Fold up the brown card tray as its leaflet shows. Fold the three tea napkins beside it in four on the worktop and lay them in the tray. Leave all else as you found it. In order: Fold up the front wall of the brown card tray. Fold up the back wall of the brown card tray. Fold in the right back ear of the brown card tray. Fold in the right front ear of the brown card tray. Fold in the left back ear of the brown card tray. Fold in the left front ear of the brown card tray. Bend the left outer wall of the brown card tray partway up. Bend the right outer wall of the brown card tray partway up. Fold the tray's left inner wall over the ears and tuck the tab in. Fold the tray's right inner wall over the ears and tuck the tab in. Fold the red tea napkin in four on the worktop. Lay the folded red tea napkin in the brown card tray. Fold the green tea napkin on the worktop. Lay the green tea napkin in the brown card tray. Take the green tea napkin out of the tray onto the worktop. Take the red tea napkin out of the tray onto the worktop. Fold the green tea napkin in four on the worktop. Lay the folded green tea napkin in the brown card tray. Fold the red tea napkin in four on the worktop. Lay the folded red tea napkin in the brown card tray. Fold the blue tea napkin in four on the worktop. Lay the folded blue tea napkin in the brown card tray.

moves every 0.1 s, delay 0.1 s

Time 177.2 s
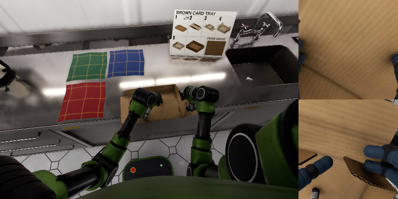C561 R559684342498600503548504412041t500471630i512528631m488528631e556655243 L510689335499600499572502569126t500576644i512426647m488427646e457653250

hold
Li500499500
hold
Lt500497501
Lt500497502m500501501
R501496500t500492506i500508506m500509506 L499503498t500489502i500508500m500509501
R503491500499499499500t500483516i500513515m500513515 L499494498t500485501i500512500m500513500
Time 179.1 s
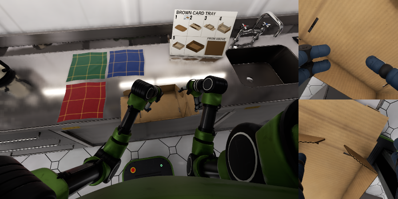C561 R555671345500600500559500420126t500425646i512574647m488574647e551656256 L503675338498600497573504568046t500532632i512468634m488469633e453653258

R482489502500481500500 L480485514500497500500t500490494i500508496m500508496
R477490503500478500500 L475486519500496500500t500501500i500499500m500499500
R473492504500477500500 L471487521500495500500t500502499i500499498m500499499
R470493504500476500500 L467489523501495500500
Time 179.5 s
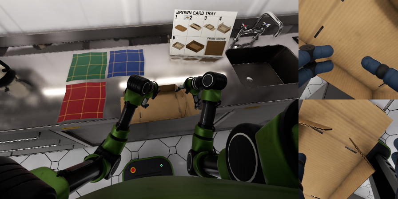C561 R552668346500600500571500430126t500425646i512574647m488574647e552656260 L499671341498600497571504570037t500526629i512472632m488473631e453652262

R468495504500476500500 L465493523500494500500
R468497504500476500500 L464496523500494500500t500501500
R467500504500477501500 L461500524500493500500
R466504505499477501500 L457504526499492501500
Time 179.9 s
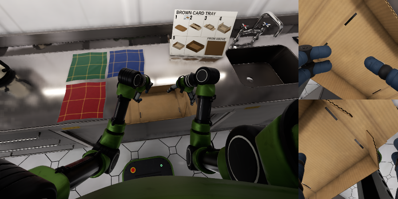C561 R542666347501600501588500453126t500425646i512574647m488574647e552655265 L488668350498600497567503575043t500531630i512470631m488470631e452651266

R465506505500477501500 L453508527499492502500
R466509505500478500500 L451510527498491502500
R468510505500480500500 L453512525498492502500
R472511504500484500500 L458514522498492502500
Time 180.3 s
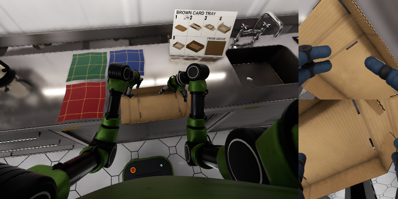C561 R531668349500600500597500477126t500425646i512574647m488574647e551655270 L474670358497600495560505580044t500531630i512470631m488470631e449650270

R478512502500487500500 L465514518499494502500
R486513500500491501500 L474514512499495501500
R492513499 L483514507
R495514499500497501500 L491513503
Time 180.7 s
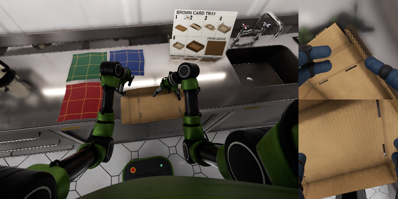C561 R529670347501600500600499493126t500425646i512574647m488574647e555653269 L468673361496600493553508584044t500531630i512470631m488470631e452648269

R497515499500498500500 L496514500
R498516499 L499514499
R498517499500498500500 L499515498
R498517499 L499514498
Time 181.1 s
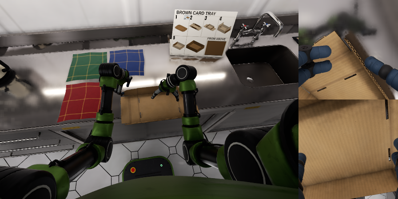C561 R528675347500600500600500496126t500425646i512574647m488574647e555653267 L465678362496600492552508585044t500531630i512470631m488470631e451648269

R499517499 L499514498
R499516499 L500513498
R499516498 L500514498
R499516498 L500513498
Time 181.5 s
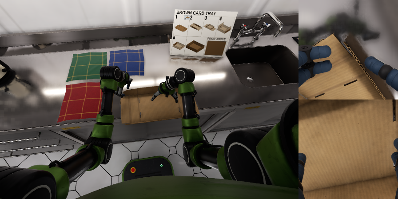C561 R527680347500600500600500497126t500425646i512574647m488574647e555653266 L465682361496600492552508585044t500531630i512470631m488470631e451648267

R500516498 L500513497
R500516499 L500513497
R500514499 L500511497
hold
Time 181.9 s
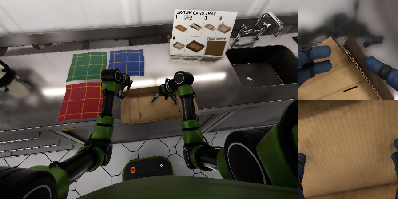C561 R527686347500600500600500497126t500425646i512574647m488574647e555654264 L465686361496600493552508585044t500531630i512470631m488470631e451649266

R500504499
hold
hold
hold
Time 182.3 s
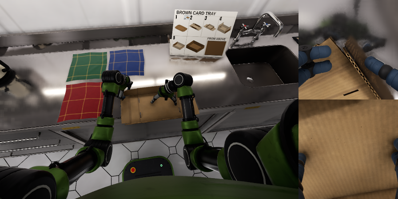C561 R527688347500600500600500497126t500425646i512574647m488574647e555654263 L465688361496600493552508585044t500531630i512470631m488470631e451649266

R500500499
R500502499
R500504499
R500505499
R500505499 L500500499
R500505499500499500500
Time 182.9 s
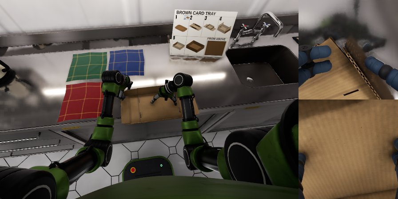C561 R527688347500600500600500497126t500425646i512574647m488575647e555654263 L465688361496600493552508585044t500531630i512470631m488470631e451649266

Rm500499500
hold
Ri500499500
R500505499
Rm500498501
Ri500498501
hold
Rt500501500
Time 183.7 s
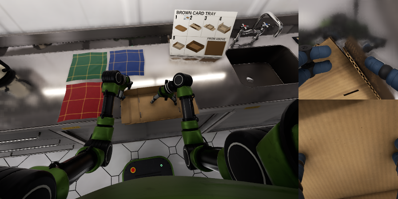C561 R527689348500600500600500498126t500425645i512575646m488575646e555654264 L465689361496600493552508585044t500531630i512470631m488470631e451649266

hold
Rm500497501
hold
Ri500497501 L501497496501500500500
L502493489502500500500
L503491483503500500500
Rm500497502 L504491478
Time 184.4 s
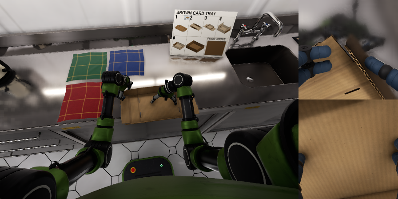C561 R527689348500600500600500498126t500424645i512574646m488575646e555654264 L466688360496600494552507585044t500531630i512470631m488470631e451650265

L505493477
Ri500497502 L507493477
L510494477
Rt500502501 L513494478
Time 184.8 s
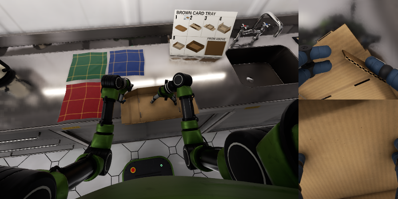C561 R527689348500600500600500498126t500424645i512574647m488575647e555654264 L467685353496600496552506585045t500532630i512470631m488470631e451652258

Rm500496501 L517495480t500499499
L519495483
Ri500497501 L521496486
L523496488
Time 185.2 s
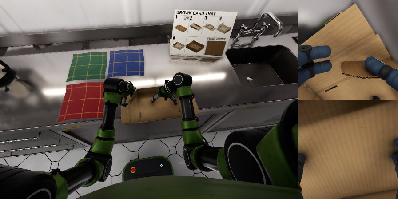C561 R527689348500600500600500498126t500424645i512574647m488574646e555654264 L472684347496600496552506585044t500531629i512470631m488470631e451653254

L524497491
L525498494
Rt500502502 L525499498
L524499502
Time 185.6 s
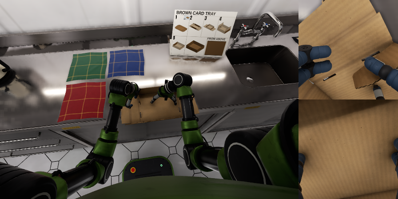C561 R527689348500600501600500498126t500424645i512574647m488574646e555654264 L480683344496600495552506585043t500531629i512470631m488470631e452653252

L523500505t500500501
Rt500503501 L521500507
L518501508t500501501
L515502508
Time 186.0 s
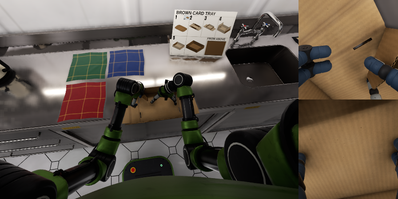C561 R527689348500600501600500498126t500424646i512574647m488574646e555654264 L486683346496600495552506585043t500530630i512470631m488470631e454652255

L512502508
Ri500497501 L509502508
Rt500503501 L506501506
hold
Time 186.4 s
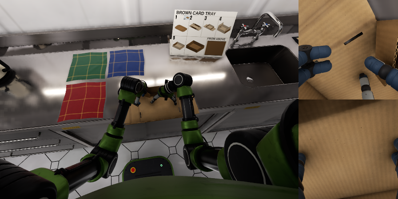C561 R527689348500600501600500498126t500425646i512574647m488574646e555654264 L490683349496600495552506585044t500531630i512470631m488470631e456651258

Rt500503501 L500499499t500501500
Ri500497501 L494498494
Rt500503501m500496502 L488498489
L480497487
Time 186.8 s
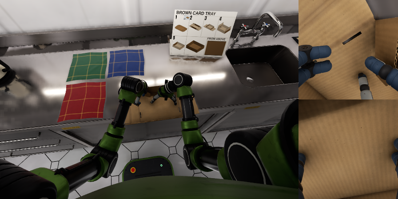C561 R527689348500600500600500498126t500425645i512574646m488574646e555654264 L490683348496600495552506585044t500532630i512470631m488470631e456651258

L475498488
Rt500504501 L470498491t500500499
L468500495
L468501500
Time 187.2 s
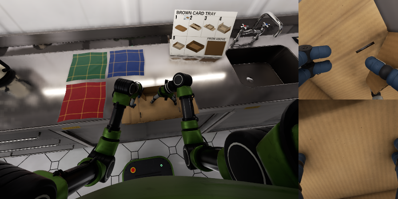C561 R527689348500600500600500498126t500425645i512574646m488574647e555654264 L482683345497600496552506585044t500532629i512470631m488470631e454653254

L471502505
Ri500496501 L477502507t500500501
L484502506
L491501504
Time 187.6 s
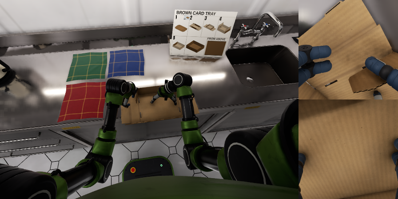C561 R527689348500600500600500498126t500425645i512574646m488575647e555654264 L474683346497600495552506585045t500532629i512470631m488470631e452653253

Rm500495502
hold
Rt500503502i500496502
hold
hold
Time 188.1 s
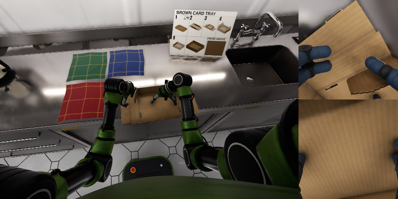C561 R527689348500600500600500498126t500425645i512574646m488575647e555654264 L472684347496600495552506585044t500532630i512470631m488470631e451653253

Rt500504502
L500500500
hold
L500501500
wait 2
Rm500495501
hold
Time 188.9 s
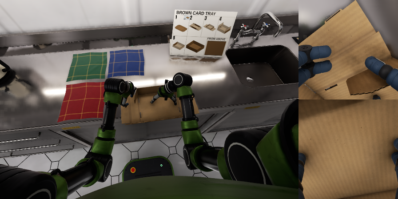C561 R527689348500600500600500498126t500425646i512574646m488574646e555654264 L472684347496600495552506585044t500532630i512470631m488470631e451653254

hold
Rm500495502 L489498485501506499500
L478497471501512498500
L470497458502517498500
L469498454502519498500
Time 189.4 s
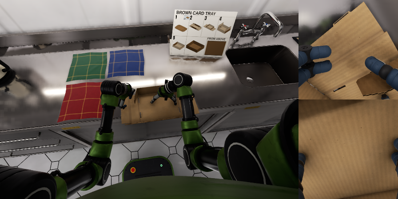C561 R527689348500600500600500498126t500425646i512574646m488574646e555654264 L468683342497600496558505582044t500532630i512470631m488470631e450653250

L473498453502519498500
L477499454502520497500
L481500455502520497500
L485501456502520497500
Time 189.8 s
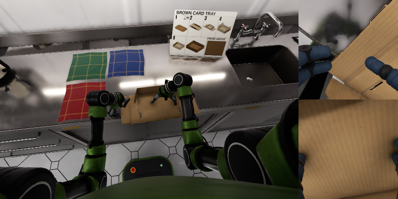C561 R527689348500600501600500498126t500425646i512574646m488574646e556654264 L460683328499600499573501568044t500532630i512470631m488470631e448655237

L488503457502520497500
Rt500505501i500497502 L491504458502519496500
L495506458502519496500
L501507458502519495500
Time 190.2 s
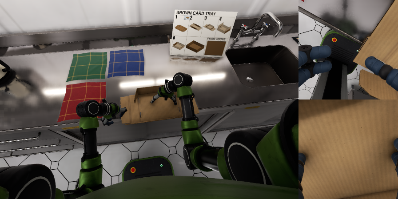C561 R527689348500600501600500498126t500425645i512574647m488574646e555654264 L456684315503600502586496551044t500532630i512470631m488470631e449654225

Ri500496502 L514508459502519495500
Rt500504502 L528508464502518495500
Rm500495503 L540507482501514495500
L544505502501511496500
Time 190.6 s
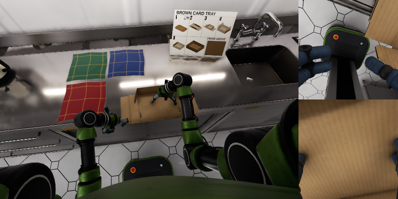C561 R527689348501600501600499498126t500425645i512574647m488574646e556654264 L461686303509600503594490532044t500532630i512470631m488470631e451652214

Ri500496501 L532502517
Rm500495502 L516498523500503497500
L503496524500501496500
Rt500504502i500496501m500495501 L499495524501500496500
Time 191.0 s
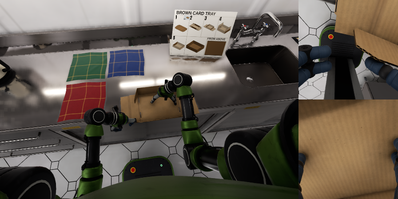C561 R527689348501600501600499498126t500425645i512574647m488574647e555654265 L470687307513599503596487525044t500531630i512470631m488470631e449653216

L500495524501500495500
L503495524502500495500t500500499
L506496523501500495500
L509496522501500495500
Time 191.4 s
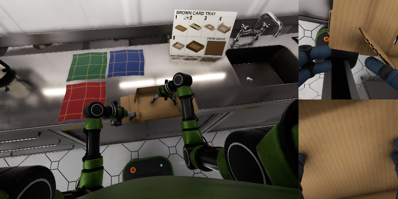C561 R527689348500600501600500498126t500425645i512574647m488574647e555654265 L470685315518598504595482525044t500531629i512470631m488470631e449654224

L512496521501499495500
L515497519501499495500
L517497517502499496500
L520498515501500497500t500500501
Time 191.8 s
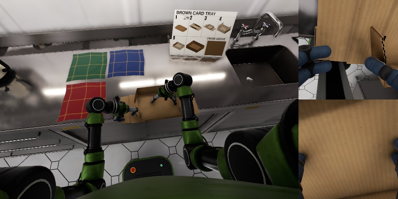C561 R527689348500600500600500498126t500425645i512574647m488574647e555654264 L474684321523597505594477525044t500531629i512470631m488470631e448655230

L522498512501500498500
L523498510
L523499506
L523500503
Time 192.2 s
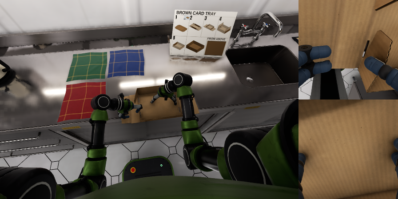C561 R527689348500600500600500498126t500425645i512574647m488574647e555654264 L481684325525597506593474525043t500531630i512470631m488470631e448655233

L522500500
Ri500497501 L520501498t500501500
L517501496
L515501495
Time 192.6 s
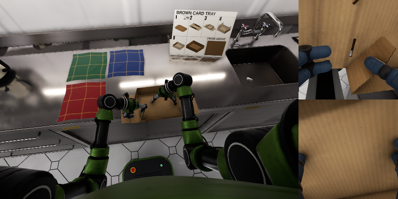C561 R527689348500600500600500498126t500425645i512574646m488574647e555654264 L487684326525597506593474525044t500531630i512470631m488470631e448655235

L511501496
hold
Rt500505502 L498499501
L489498503
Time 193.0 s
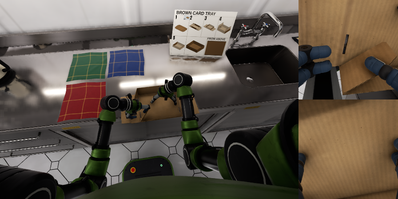C561 R527689348500600500600500498126t500425645i512574646m488574646e555654264 L491684325525597506593474525044t500531630i512470631m488470631e448655234

L480498503
Ri500497502 L474498502
L470499498
Ri500496502 L469500493
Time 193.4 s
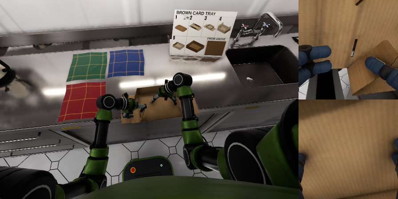C561 R527689348500600500600500498126t500425645i512574647m488574646e555654264 L485684326525597506593474525044t500531630i512470631m488470631e448655234

L470501488500500502500
L473502485499500503500
L481502487
Ri500496501
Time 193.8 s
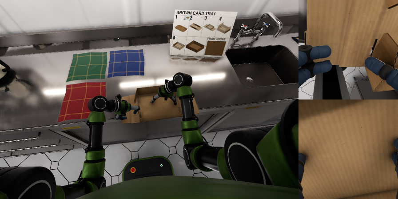C561 R527689348500600501600500498126t500425646i512574647m488574646e556654264 L475684322524597506594475525044t500531630i512470631m488470631e448655231

hold
hold
hold
L496500495501500499500
L492500491502501497500
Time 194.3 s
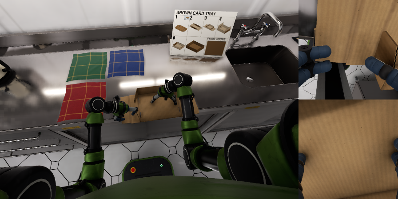C561 R527689348500600501600500498126t500425646i512574646m488574646e555654264 L474684321523597505594476525044t500531630i512470631m488470631e448655230

Rt500504502 L487501487502501494500
L486502486502501492500
Rm500496502 L486503488503500491500
L487505490503500490500
